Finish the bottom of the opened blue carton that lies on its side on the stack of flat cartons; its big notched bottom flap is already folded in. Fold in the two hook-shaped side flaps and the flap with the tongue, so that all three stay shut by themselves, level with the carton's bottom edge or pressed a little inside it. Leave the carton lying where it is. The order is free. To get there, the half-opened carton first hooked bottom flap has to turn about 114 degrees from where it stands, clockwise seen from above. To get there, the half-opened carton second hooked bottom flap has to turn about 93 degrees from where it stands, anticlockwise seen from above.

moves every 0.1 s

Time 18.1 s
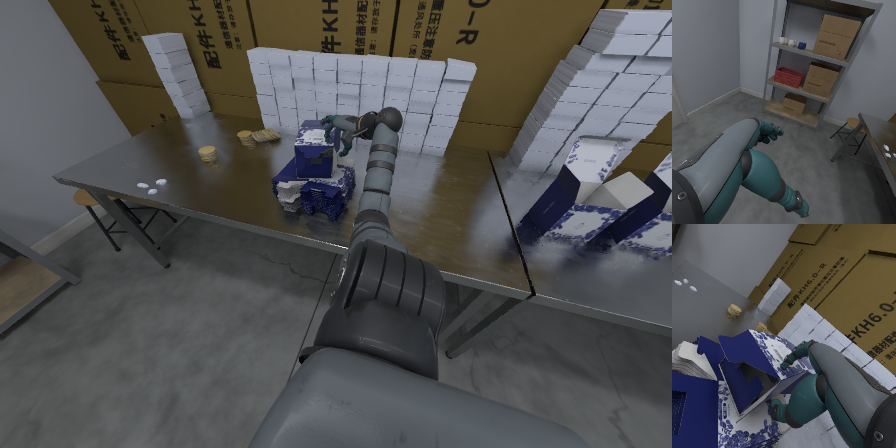C547 R496587417474590535443456569077t514519622i521583625m504639614r484634608l465618592e516590331 L397561246474566571595503532096t515512623i521394624m504394625r487393622l472396602e421550158

R498506497499507501500i500498500
R496506497498512502500i501496501
R494505496498515504500i501493501
R493505495499517505500i500491501
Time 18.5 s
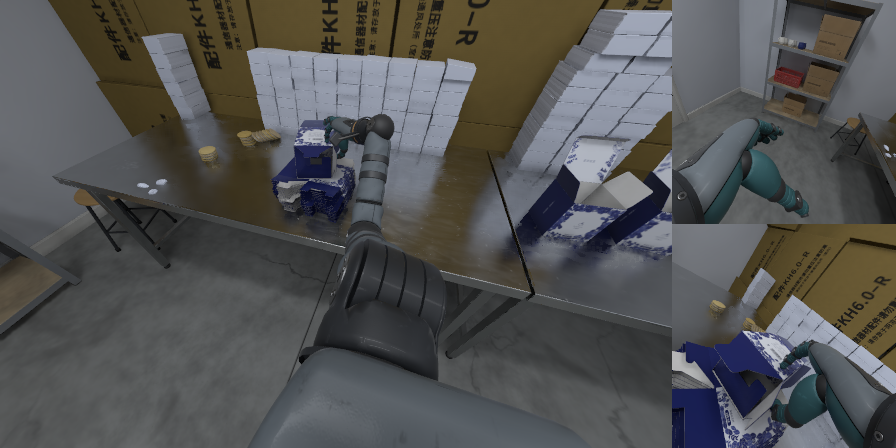C547 R495587416475588540460453578077t514519622i522583626m504639614r484634608l465618592e512595329 L397561246474566571595503532096t515512623i521394624m504394625r487393622l472396602e420550158

R493506496499517505500i499490500
R494507497499515505500i499490499
R494507497500514506500t501500500i498493499
R494508497501513506500t502501500i498495499
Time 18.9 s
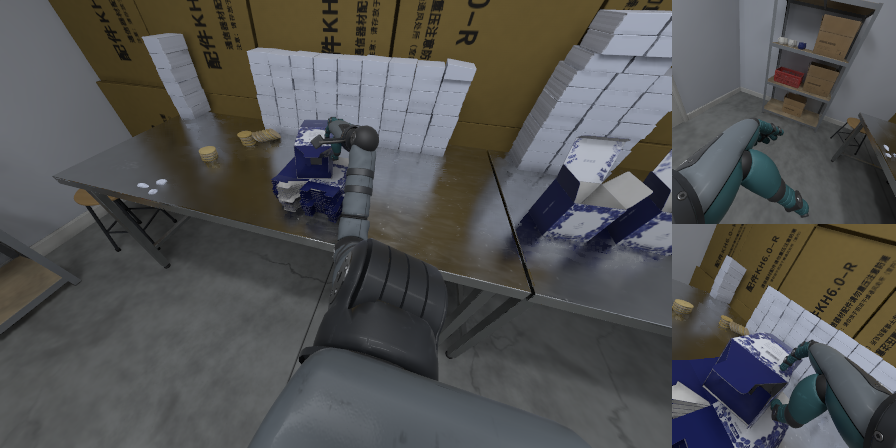C547 R493587415477585547480449584076t513519622i521580626m504639614r484634608l465618592e505601323 L397561246474566571595503532096t515512623i521394624m504394625r487393622l472396602e420550158

R493508497503512506500t503501500i499497499
R494508497504512507500t503501500i500498499
R494508497505511508500i501497499
R495507498506510508500t501501499i501495499
